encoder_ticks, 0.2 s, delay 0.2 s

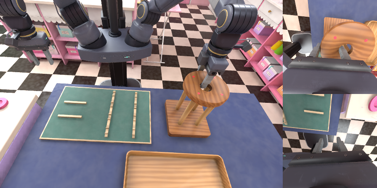R joints -10 5 -23 117 -21 56 -1, 350 -317 203, 0 0 -100, 0 -100 0, 45. L joints 20 37 27 67 -37 82 88, 560 314 241, 0 1 -100, 98 -18 0, 60. Torso joints 510. Camera 888 -5 610, -60 15 -79, 17 98 6
1929,2102,1782,3375,1808,2686,2032,45,2277,2474,2360,2809,1626,2980,3052,60,510

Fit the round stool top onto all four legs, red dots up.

1929,2103,1782,3374,1808,2686,2032,45,2274,2476,2357,2812,1622,2976,3056,50,510
